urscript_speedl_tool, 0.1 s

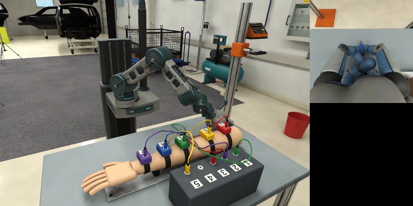R 380 544 862, 65 70 30, -15 51 -85, 0, tips 0 -16 159, 19 0 160, 0 -15 129, 24 0 98. Base. Camera 552, 0 42 91, 100 -1 0

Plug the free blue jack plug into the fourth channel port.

speedl(in_tool([0.000, 0.000, 0.000, 0.00, 0.00, 0.00]), a=5)
rq_move(255)
set_thumb([0.000, -0.015, 0.003])
set_index([0.011, 0.000, 0.003])
set_middle([0.000, 0.000, 0.000])
set_ring([0.000, 0.000, 0.000])
set_base([0.000, 0.000, 0.00])
